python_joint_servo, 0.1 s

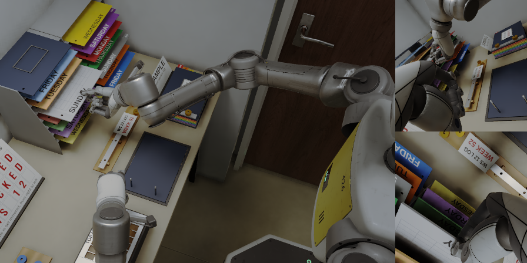R joints 53 33 -54 90 21 -72 -117, 835 -154 202, 99 0 -10, -10 0 -99, 0, tips 18 45 133, 18 58 135, 7 48 72, -11 45 63. L joints 82 62 -110 107 -12 -1 98, 618 90 161, 13 -23 -96, -49 83 -27, 0, tips 25 -66 95, 24 -60 109, 6 -43 69, -11 -41 63. Torso joints 775. Base. Camera 346 483 1128, 12 -56 -82, -95 -31 8
right.servo_j([0.932, 0.577, -0.937, 1.578, 0.360, -1.248, -2.044])
right.gripper.move(0.000)
right.move_thumb(0.018, 0.045, 0.133)
right.move_index(0.018, 0.058, 0.135)
right.move_middle(0.007, 0.048, 0.072)
right.move_ring(-0.011, 0.045, 0.063)
left.servo_j([1.437, 1.081, -1.912, 1.859, -0.211, -0.015, 1.719])
left.gripper.move(0.000)
left.move_thumb(0.025, -0.066, 0.095)
left.move_index(0.024, -0.060, 0.109)
left.move_middle(0.006, -0.043, 0.069)
left.move_ring(-0.011, -0.041, 0.063)
torso.move(0.775)
base.move(0.000, 0.000, 0.000)

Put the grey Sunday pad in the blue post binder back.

right.servo_j([0.836, 0.627, -0.949, 1.783, 0.226, -1.313, -1.955])
right.move_thumb(0.023, 0.084, 0.110)
right.move_index(0.027, 0.018, 0.109)
right.move_middle(0.007, 0.047, 0.069)
right.move_ring(-0.011, 0.045, 0.061)
left.servo_j([1.436, 1.081, -1.911, 1.858, -0.211, -0.014, 1.719])
left.move_thumb(0.023, -0.063, 0.106)
left.move_index(0.023, -0.051, 0.075)
